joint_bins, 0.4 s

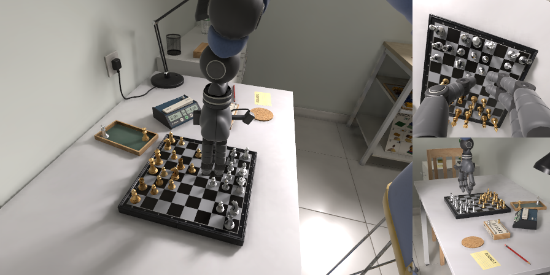R joints 121 27 -120 129 -62 12 78, 572 -85 104, 0 0 -100, -34 94 0, 20, tips 0 -22 177, 15 20 178, -15 20 178. Torso joints 538. Camera 442 338 532, 26 -74 -62, -93 -36 4

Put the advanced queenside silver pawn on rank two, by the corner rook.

118 126 125 126 130 117 127 25 128 131 127 128 126 128 128 126 128 128
